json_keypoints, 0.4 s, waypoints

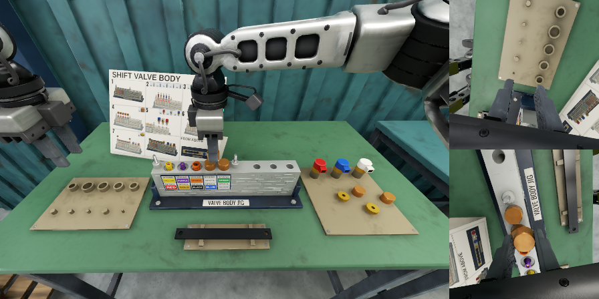R 438 -28 173, -1 0 -100, -99 12 1, 28. L 436 275 200, 1 0 -100, 99 -12 1, 30. Base. Head -8 40. Camera 124 -11 441, 76 -10 -64, -13 -99 0
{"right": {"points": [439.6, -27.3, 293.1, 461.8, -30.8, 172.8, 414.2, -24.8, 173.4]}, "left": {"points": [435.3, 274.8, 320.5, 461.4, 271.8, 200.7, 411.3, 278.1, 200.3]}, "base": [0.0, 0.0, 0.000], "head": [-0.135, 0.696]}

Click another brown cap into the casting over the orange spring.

{"right": {"points": [455.2, 15.8, 275.0, 473.3, 13.4, 154.9, 435.5, 18.1, 155.1]}, "left": {"points": [435.3, 275.2, 320.2, 461.3, 272.1, 200.4, 411.2, 278.4, 200.0]}}
